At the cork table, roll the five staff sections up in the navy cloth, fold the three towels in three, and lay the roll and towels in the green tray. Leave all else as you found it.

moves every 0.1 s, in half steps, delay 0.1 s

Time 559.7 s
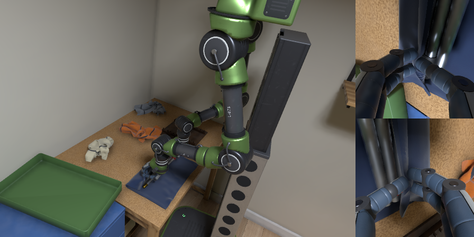C531 R512719511451582529430443543000t500484643i512499645m488499645e598635542 L485719466451582529571557458000t500509645i512495647m488496647e565631411

R503500500
hold
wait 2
Rt500513495i500492495m500491494 Lt500483491i500514492m500513492
Rt500502499i500508500m500507499 Lt500498497i500498497m500498497
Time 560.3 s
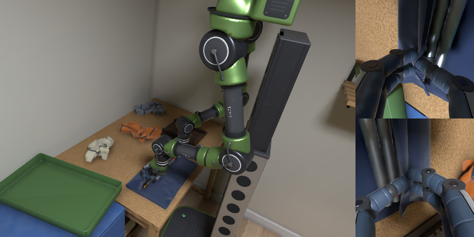C531 R512719511451582529430443542000t500484643i512499645m488499645e598635543 L486719466451582529571557458000t500509645i512495647m488496647e566631411

Rt500489502i500520502m500519501 Lt500516500i500481499m500481499
Rt500484503i500525502m500525502 Lt500523501i500480500m500476500
Rt500484503i500525502m500525502 Lt500522502i500477501m500477501
Rt500492501 Lt500511501i500487501m500488501
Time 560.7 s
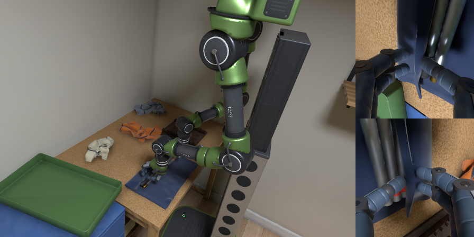C531 R512719511451582529430443542029t500473645i512519647m488519647e598635543 L486719466451582529571557458031t500526645i512478646m488477646e566631411

Ri500508500m500508500 Lt500503500i500494500
Lm500499500
hold
R503498497499500499500 L504498499499500499500
R507496496497500494500 L506494497497500494500
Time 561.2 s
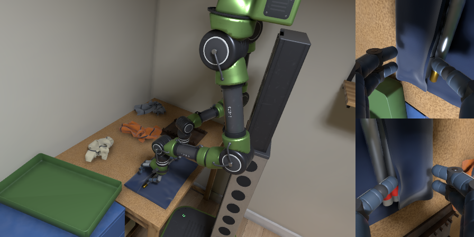C531 R512719511451582529430443542045t500468646i512531647m488531647e598635543 L486719466451582529571557458045t500532645i512469647m488470647e566631411

R511494494494500492500 L511492494494500492500
R514494491493500487500 L513492493494500489500
R518494490491500486500 L517494491491500486500
R518494490491500483500 L517494491490500484500
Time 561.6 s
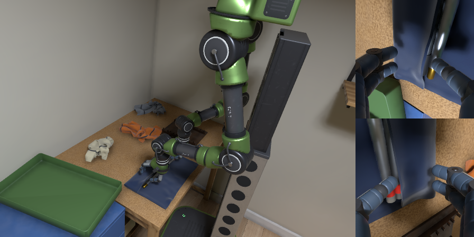C531 R514718510454585527427447544045t500468646i512531647m488531647e598635543 L487718465454585527573553457045t500532645i512469647m488470647e565631411

R517494491491500483500 L516494490489500483500
R514490491489500483500 L514492491490500482500
R511486491489500483500 L511486491490500482500
R508480494490500484500 L510480496491500483500
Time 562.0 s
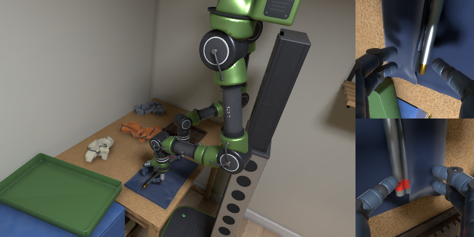C531 R517717508464591522422458547045t500468646i512531647m488531647e598636541 L490717463464591521578542454045t500532645i512469647m488470647e563632413

R507478496491500486500 L508476497491500486500
R506478497493500487500 L506478497493500487500
R504482499496500490500 L504482499494500492500
R501488499 L501488499
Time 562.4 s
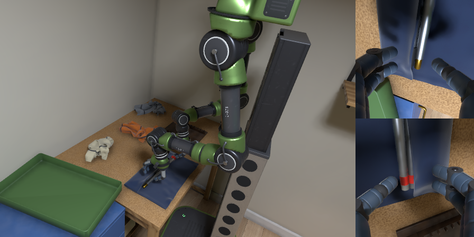C531 R518713507472594517419467548045t500468646i512531647m488531647e597636540 L492713463472594517581533452045t500532645i512469647m488470647e561633414

hold
R500498500499500499500 L500498500499500499500
hold
hold
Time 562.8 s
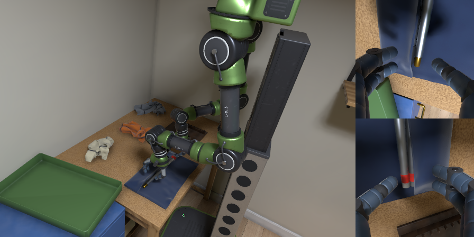C531 R518712507474595516418469549045t500468646i512531647m488531647e597636539 L492712462473595516582531451045t500532645i512469647m488470647e561633415

hold
R500500500t500492500i500508500m500508500 Lt500509500i500492500m500491500
R499500501t500484500i500517500m500516500 L499500501499500499500t500517500i500483500m500483500
R493500504500500497500t500477500i500523500m500523500 L494500506t500524500i500476500m500476500
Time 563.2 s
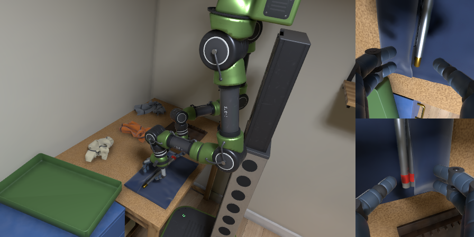C531 R518712507474595515418470549053t500464646i512535647m488534647e597636539 L492712462474595515582531451054t500536645i512465647m488465647e561633415

R487500507497500494500t500474500i500526500m500526500 L490500510497500494500t500525500i500474500m500474500
R483500509496500493500t500478500i500521500m500521500 L486500511497500494500t500523500i500479500m500479500
R482500510496500493500t500484499i500516499m500517499 L483498514496500493500t500516499i500484499m500484499
R482500510496500493500t500491499i500509499 L482500513496500493500
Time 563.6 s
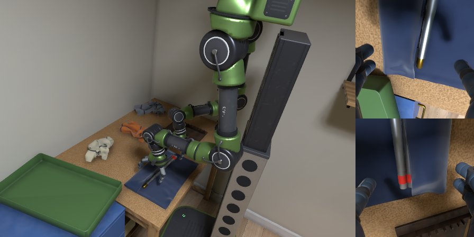C531 R516713509477596514417473549112t500434646i512564648m488563648e595636538 L490713464476596514583528451113t500566646i512436647m488436647e558634417

R482500510496500493500 L483500514494500492500t500503500
R482500510496500493500 L483500511494500492500i500498500m500498500
R482500510496500493500i500501500 L483500511494500492500
R483504509496500493500 L483504511496500493500
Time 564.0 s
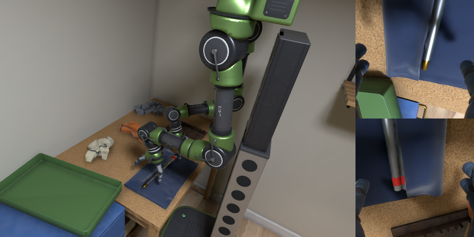C531 R513713510481597511416478550124t500428645i512570647m488570647e591637536 L487713466481598511584522450125t500572645i512430647m488430647e553636420

R483506509494500492500 L483508511497500492500
R484512510494500492500 L484512510497500492500
R484514510497500492500 L486514509496500493500
R487516510497500492500 L487516510496500493500
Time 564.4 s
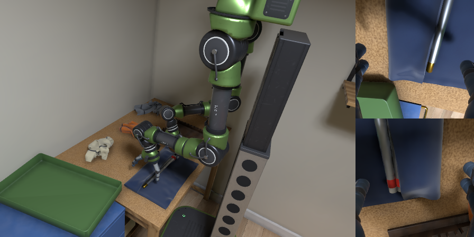C531 R510714512486599508415484550125t500428645i512570647m488570647e586637534 L484714468486599509585517450125t500572646i512429647m488429647e547637424

R490514507497500494500 L489514509496500493500
R493512504 L492512506
R497508503499500499500 L496508501
R499504501 L500504500499500499500
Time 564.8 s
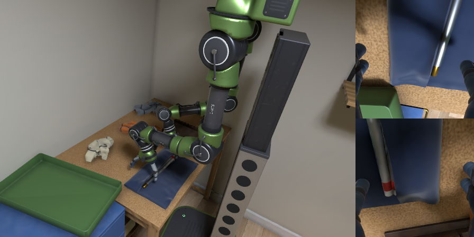C531 R508717513489599506415487551125t500428645i512570647m488570647e582638533 L482717469489599507585512449125t500572646i512429647m488429647e542637428

hold
hold
hold
R500502500499500499500 L501502501
R500506500 L501506501499500499500
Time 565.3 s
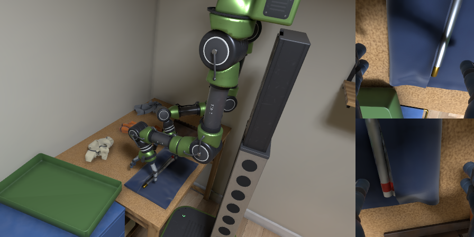C531 R508717513489599506415488551125t500428645i512570647m488570647e581638533 L482717469490599506585512449125t500572646i512429647m488429647e541637428

R501514499497500494500 L503514500499500496500
R503522500496500493500 L501520499496500493500
R503530500496500490500 L501528499494500492500
R501534501494500489500 L500534500493500490500
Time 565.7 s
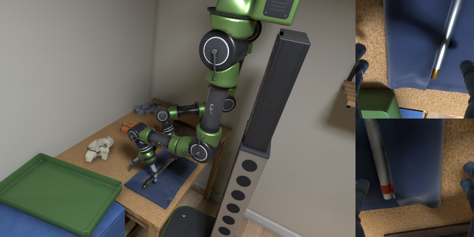C531 R508720513492600505414491551125t500428645i512570647m488570647e579638532 L482719469492600505586509449125t500572646i512429647m488429647e540638430

R500534500493500490500 L501536499493500490500
R503530500494500492500 L500532500494500492500
R503524500496500493500 L503524500496500493500
R503516500 L503516500
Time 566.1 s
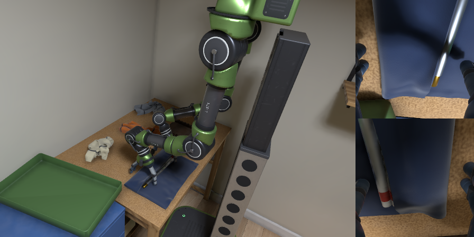C531 R508725513498600501414498551125t500428645i512570647m488570647e573637532 L482726469498600501586502449125t500572646i512429647m488429647e534638433

R501508499
hold
hold
hold
